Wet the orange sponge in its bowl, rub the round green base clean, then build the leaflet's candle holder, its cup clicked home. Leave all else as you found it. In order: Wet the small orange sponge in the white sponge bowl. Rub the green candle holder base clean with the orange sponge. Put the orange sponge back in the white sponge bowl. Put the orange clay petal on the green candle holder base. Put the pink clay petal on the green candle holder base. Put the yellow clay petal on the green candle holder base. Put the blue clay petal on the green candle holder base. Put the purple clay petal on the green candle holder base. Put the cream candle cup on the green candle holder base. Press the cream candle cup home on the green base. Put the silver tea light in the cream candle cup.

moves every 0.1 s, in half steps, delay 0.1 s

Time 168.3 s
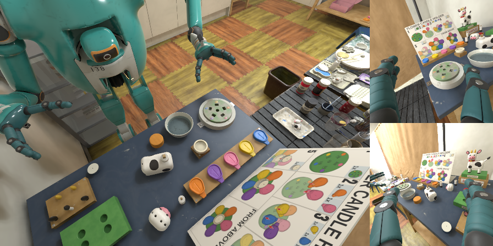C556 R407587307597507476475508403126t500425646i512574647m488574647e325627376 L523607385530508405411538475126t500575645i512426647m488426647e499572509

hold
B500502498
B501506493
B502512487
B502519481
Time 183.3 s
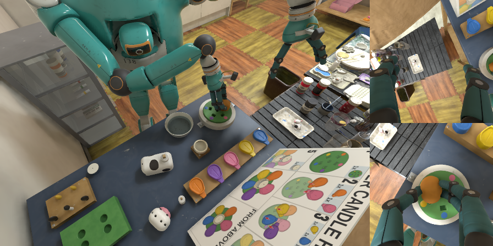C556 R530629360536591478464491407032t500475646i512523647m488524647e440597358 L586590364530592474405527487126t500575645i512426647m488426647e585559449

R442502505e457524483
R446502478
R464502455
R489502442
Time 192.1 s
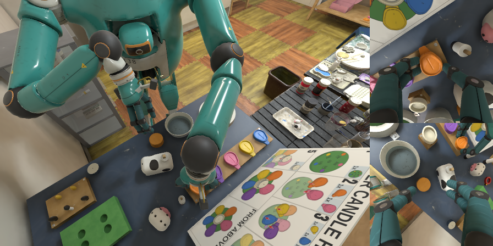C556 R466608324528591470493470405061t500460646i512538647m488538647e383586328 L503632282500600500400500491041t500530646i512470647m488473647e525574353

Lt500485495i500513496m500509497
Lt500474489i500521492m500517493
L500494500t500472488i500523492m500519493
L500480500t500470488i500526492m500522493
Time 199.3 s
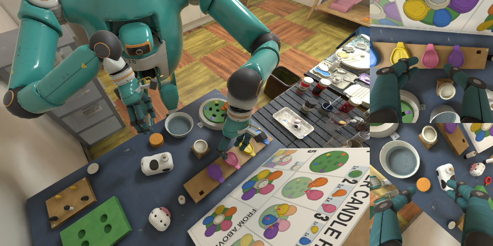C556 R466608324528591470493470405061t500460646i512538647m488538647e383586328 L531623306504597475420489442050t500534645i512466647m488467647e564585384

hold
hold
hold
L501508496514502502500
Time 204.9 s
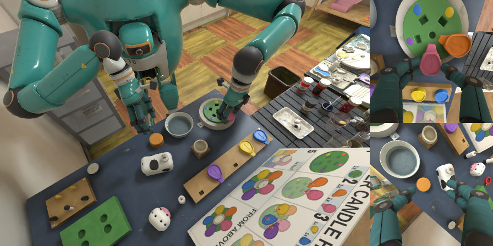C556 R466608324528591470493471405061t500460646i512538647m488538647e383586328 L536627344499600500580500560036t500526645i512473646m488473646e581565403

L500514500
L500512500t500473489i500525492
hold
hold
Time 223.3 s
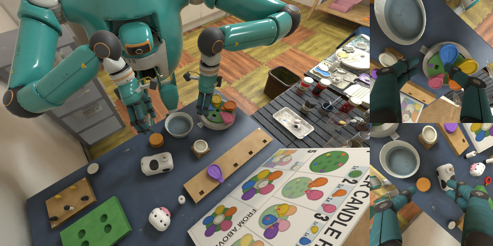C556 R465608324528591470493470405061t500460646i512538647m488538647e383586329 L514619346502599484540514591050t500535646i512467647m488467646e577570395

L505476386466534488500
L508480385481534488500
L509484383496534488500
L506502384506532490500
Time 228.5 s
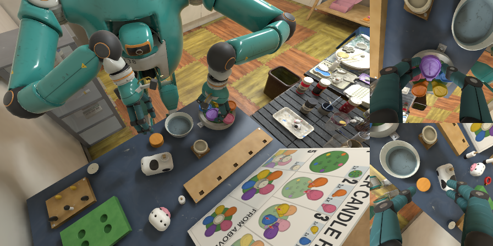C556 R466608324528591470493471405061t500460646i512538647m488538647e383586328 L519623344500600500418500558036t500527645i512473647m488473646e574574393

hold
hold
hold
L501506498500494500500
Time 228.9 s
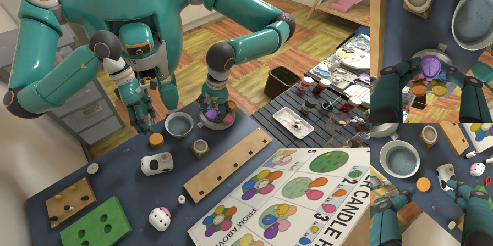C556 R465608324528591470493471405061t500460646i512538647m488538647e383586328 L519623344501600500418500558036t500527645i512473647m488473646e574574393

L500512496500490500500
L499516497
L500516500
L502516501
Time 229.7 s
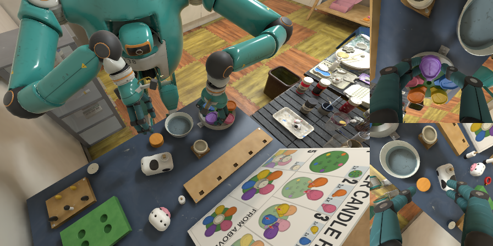C556 R465608324528591470493471405061t500460646i512538647m488538647e383586328 L519630344501600500416500554037t500527645i512473647m488473646e574578393

L500502500
hold
hold
Lt500486496i500512497m500512497
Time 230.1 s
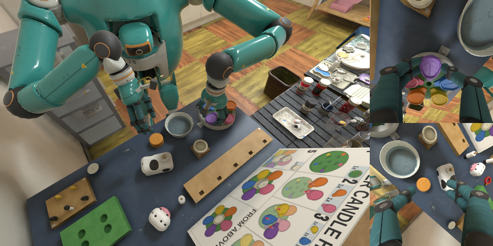C556 R465608324528591470493471405061t500460646i512538647m488538647e383586328 L519630344501600500416501554036t500527645i512473646m488473646e574578393

Lt500501500i500501500m500501500
Lt500501500i500499500m500499500
Lt500502500i500497500m500497500
Lt500502500i500496500m500496500
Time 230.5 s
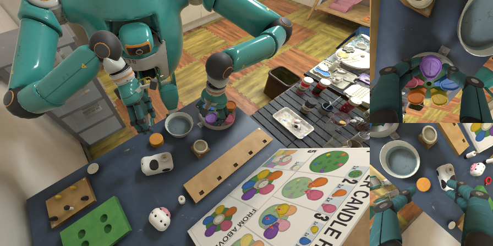C556 R465608324528591470493471405061t500460646i512538647m488538647e383586328 L519630344501600500416501554040t500530645i512472647m488472646e574578393

Lt500504500i500495500m500495500
Lt500504500m500494500
hold
Lm500495500
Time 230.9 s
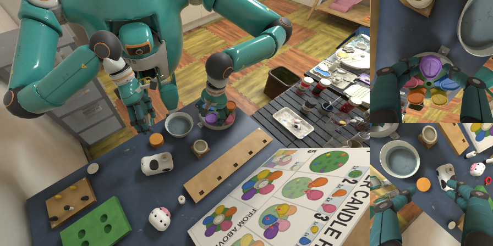C556 R465608324528591470493471405061t500460646i512538647m488538647e383586328 L519630344501600500416501554049t500533645i512467647m488467646e574578393

hold
L500492500m500498501
L500478500
L498468495496500500500m500502500
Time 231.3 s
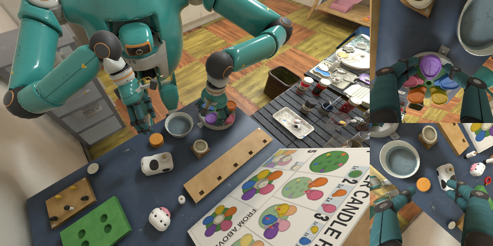C556 R466608324528591470493471405061t500460646i512538647m488538647e383586328 L519628344501600500416500554052t500534645i512467646m488463647e574577393

L496462488489500500500m500503500
L487464473475504498500
L477468450454510496500
L468478429452516496500
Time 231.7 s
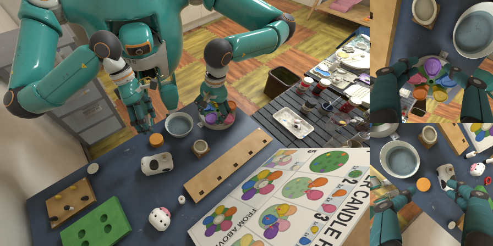C556 R466608324528591470493470405061t500460646i512538647m488538647e383586328 L517621339501599486417509556050t500534645i512467646m488466647e574575392

L464490419472516495500
L467504422494514498500
L474512436509512499500
L481514456513510501500
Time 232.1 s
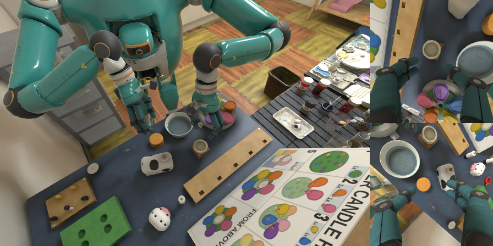C556 R465608323528591470493471405061t500460646i512538647m488538647e383586328 L509620320501596472425519563050t500534645i512467646m488466647e567577382

L487508473509506499500
L494504487504502500500
L498502495
hold
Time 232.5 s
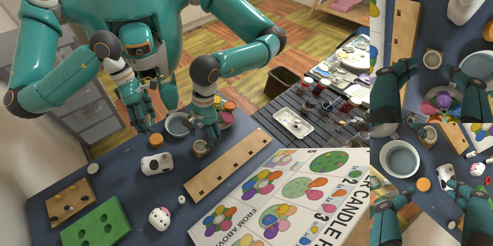C556 R466608324528591470493470405061t500460646i512538647m488538647e383586328 L507621316500597476427516566050t500534645i512467646m488466647e563577378

hold
hold
hold
L501508496513500499500t500504500i500497500m500497500
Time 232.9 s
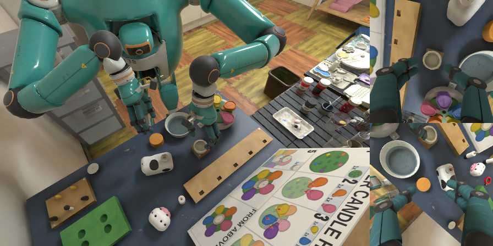C556 R466608324528591470493471405061t500460646i512538647m488538647e383586328 L507621316500597476427516566050t500534645i512467646m488466647e563577378

L500516494525500497500
L497522490527500496500
L499524493526500495500
L499526497516500498500
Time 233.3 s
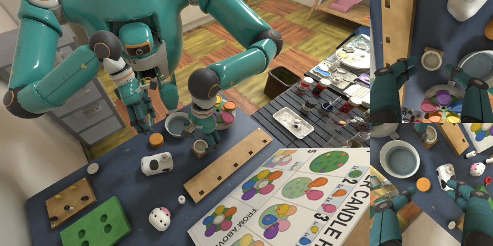C556 R465608323528591470493471405061t500460646i512538647m488538647e383586328 L507625315502600493427507568056t500538645i512464646m488464647e559577373

L500526500e494502498
L502524501
L500516500
L500510500
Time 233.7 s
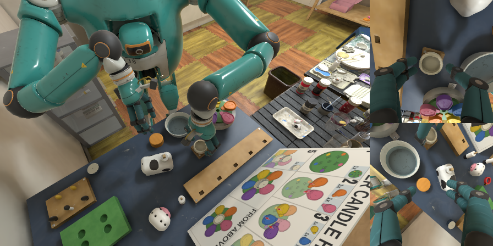C556 R466608324528591470493471405061t500460646i512538647m488538647e383586328 L507631315503600497427504568057t500538645i512464646m488464647e556578372

hold
hold
hold
Lt500492500i500508500m500508500
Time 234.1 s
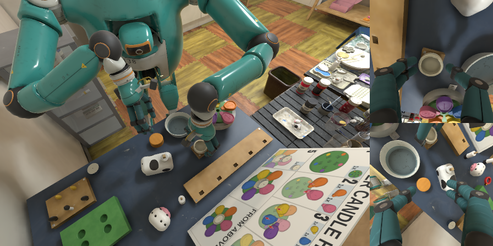C556 R466608324528591470493471405061t500460646i512538647m488538647e383586328 L507631315503600497427504568057t500538645i512464646m488464647e556578372

Lt500488500i500512500m500512500
Lt500488500i500512500m500512500
Lt500499500i500501500m500501500
Lt500489497i500509498m500507498
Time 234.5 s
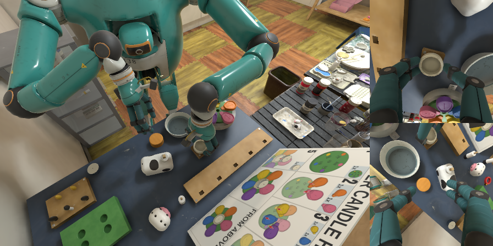C556 R466608324528591470493470405061t500460646i512538647m488538647e383586328 L507631315503600497427504568044t500531646i512470647m488471647e556578372

Lt500477492i500517495m500515495
Lt500471489i500522493m500521493
Lt500473490i500522493
L500492500t500471489i500525492m500522493
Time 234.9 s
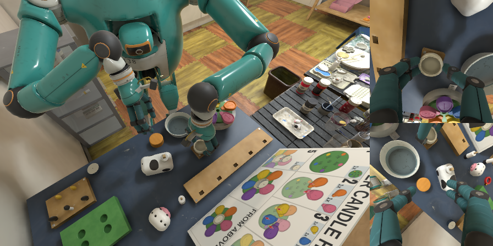C556 R465608324528591470493471405061t500460646i512538647m488538647e383586328 L507631315503600497427504568041t500529645i512471647m488472646e556578372

L500478500
L503466508500502500500
L509458521500504500500
L520458541500506500500
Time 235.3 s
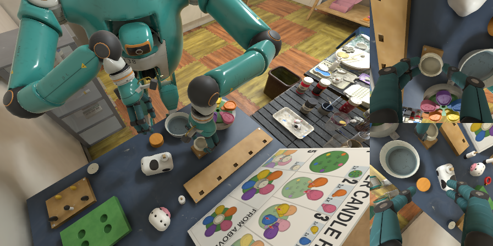C556 R465608324528591470493471405061t500460646i512538647m488538647e383586328 L508624317503600497428504569041t500529645i512471647m488472646e559575372

L534466565500510500500
L542480584500512500500
L544492589502510501500
L546500590503510499500
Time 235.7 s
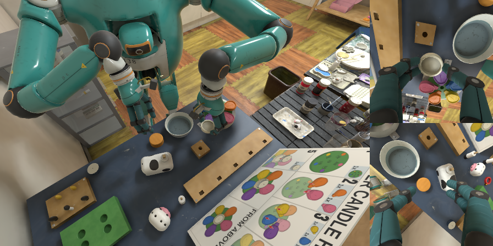C556 R466608324529591470493471405061t500460646i512538647m488538647e383586328 L515619331503600496433505574041t500529645i512471647m488472646e567573381

L544504589503512499500
L539508580502510501500
L533510567502508501500
L524510547
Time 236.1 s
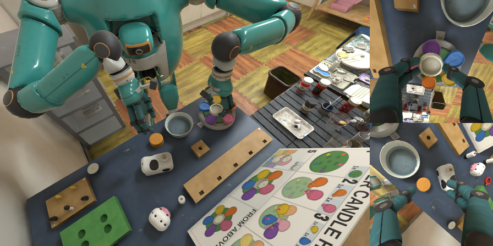C556 R466608324529591470493471405061t500460646i512538647m488538647e383586328 L524621350502600496438504579041t500529645i512471647m488472646e578569398

L515508528500502500500
L508504512
hold
L500500500
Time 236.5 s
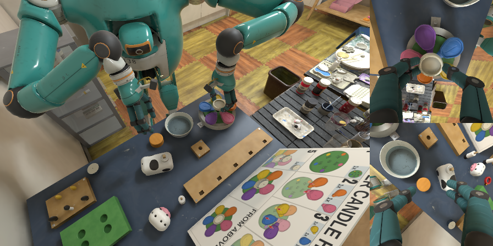C556 R465608324528591470493471405061t500460646i512538647m488538647e383586328 L527622355502600496440504580041t500529645i512471647m488472646e582567407

L500500500
hold
hold
L499504502
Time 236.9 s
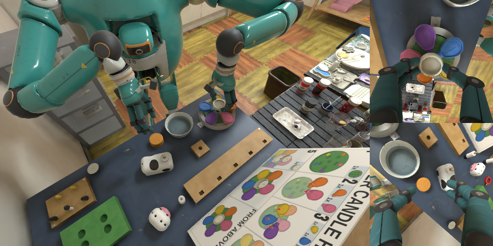C556 R465608324528591470493471405061t500460646i512538647m488538647e383586328 L527622355502600496440504580041t500529645i512471647m488472646e582567407

L499510504
L499514502
L500514500
L500514500
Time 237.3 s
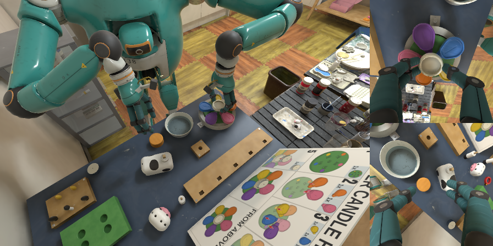C556 R466608324528591470493471405061t500460646i512538647m488538647e383586328 L527624356502600496440504580041t500529645i512471647m488472646e582568407

L500512500
L500512500
L499510502
hold
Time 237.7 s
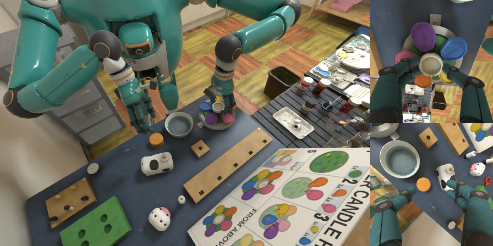C556 R465608324528591470493470405061t500460646i512538647m488538647e383586328 L527627356502600496440504580041t500529645i512471646m488472646e582569407

hold
L500502500t500485496i500513497m500511497
Lt500501500i500500501m500501500
Lt500501500i500498500m500499500
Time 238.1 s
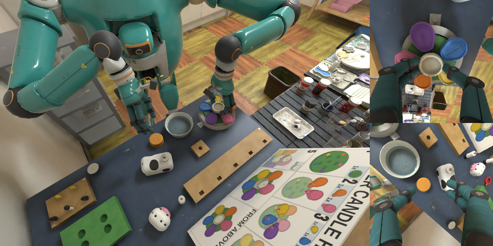C556 R465608324528591470493471405061t500460646i512538647m488538647e383586328 L527627356502600496440505580042t500530645i512471646m488472646e582569407

Lt500502500i500497500m500497500
Lt500502500i500495500m500496500
Lt500504500i500494500m500494500
Lt500505500i500494500m500494500
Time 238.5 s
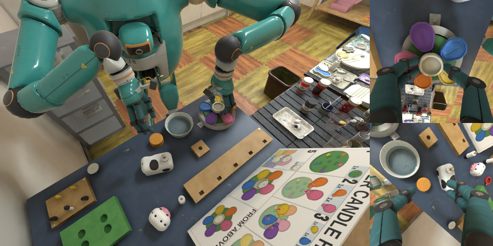C556 R465608324528591470493471405061t500460646i512538647m488538647e383586328 L527627356502600496440505580048t500534645i512468646m488469646e582569407

Lt500503500i500494500m500493500
Li500495501m500493501
Lm500493501
L501498498m500494501
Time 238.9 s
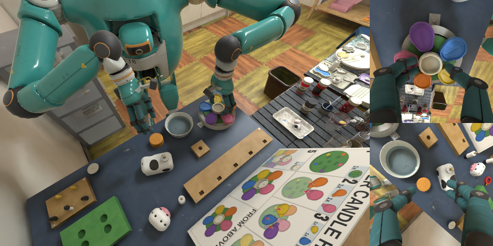C556 R465608324528591470493470405061t500460646i512538647m488538647e383586328 L527627356502600496440504580055t500536645i512463646m488465646e582569407

L501490498
L501486498i500501500m500499500
L500486500i500502500m500502500
L500490500m500503500
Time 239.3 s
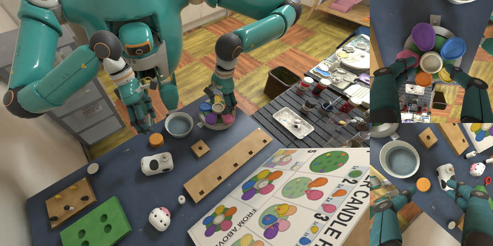C556 R465608324528591470493470405061t500460646i512538647m488538647e383586328 L527625356502600496440504580057t500536645i512462647m488461647e582568407

Li500502500m500503500
hold
hold
Lt500492501i500508500m500508500
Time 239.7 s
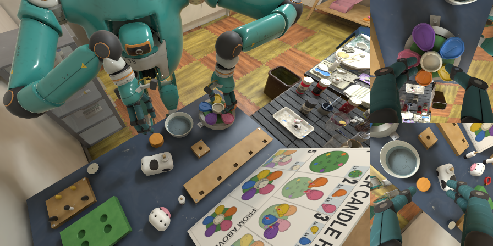C556 R466608324528591470493470405061t500460646i512538647m488538647e383586328 L527624356502600496440504580055t500536645i512464647m488464647e582568407

Lt500488501i500512500m500512500
Lt500488500i500512500m500512500
Lt500498499i500502499m500502499
Lt500491497i500507498m500507498
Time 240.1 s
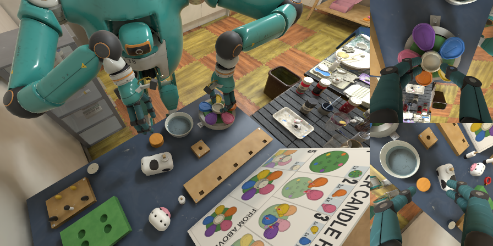C556 R465608324528591470493471405061t500460646i512538647m488538647e383586328 L527624356502600496440504580034t500526646i512475647m488474647e582568407

Lt500496500i500504500m500504500
Lt500493498i500506499m500506499
Lt500485495i500512497m500512497
Lt500499500i500501500m500501500
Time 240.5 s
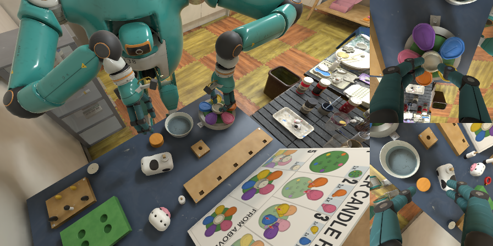C556 R465608324528591470493471405061t500460646i512538647m488538647e383586328 L527624356502600496440504580020t500518643i512481645m488481645e582568407

Lt500492498i500507498m500507498
L500502500t500508504i500496502m500496502
L500508500
L500514500
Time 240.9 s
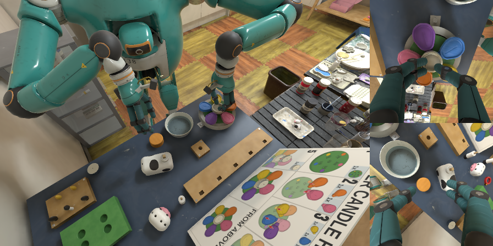C556 R465608324528591470493471405061t500460646i512538647m488538647e383586328 L527624356502600496440504580015t500516644i512483645m488483645e582568407

L499514502t500504501
L500516504t500505501i500497501m500498501
L500520504t500506501m500497501
L499514504t500507502i500496502
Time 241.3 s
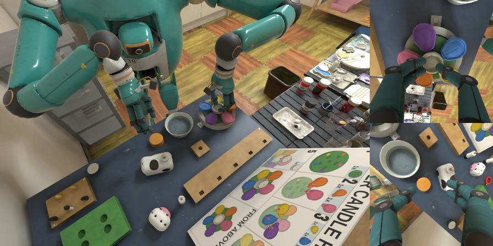C556 R465608324528591470493471405061t500460646i512538647m488538647e383586328 L527625355503600495440505580018t500517644i512482645m488482646e582569407

L499498504t500508503m500497502
L499490504t500508503i500495502m500496502
Lt500508502
L499496502t500505501i500500499m500501500
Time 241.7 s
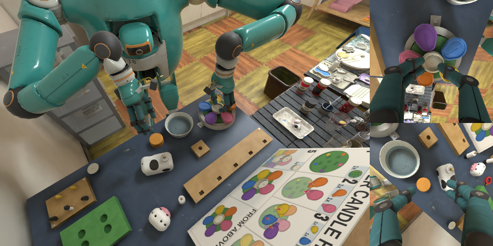C556 R466608324528591470493471405061t500460646i512538647m488538647e383586328 L527624356502600496440504580029t500524646i512478647m488479647e582568407

Lt500499499i500502499
Lt500496499
R488502493498490506500t500505500i500495500m500495500e483482493 L500492500i500501500
R464504483494470515500e455452484 L500478500e503480497
